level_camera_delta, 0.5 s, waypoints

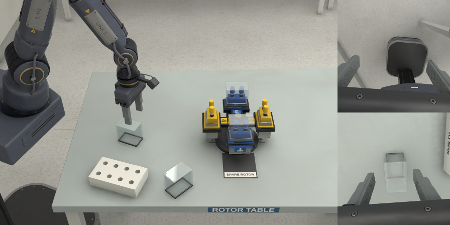R -156 897 1088, 1 100 -1, -42 -1 -91, 62. L -626 652 1615, 0 100 0, 89 0 -46, 110. Base. Camera 1015, -3 64 77, 100 5 0

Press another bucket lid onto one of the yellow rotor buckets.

R476511506501503501500 L500500500500500500500 B500500500
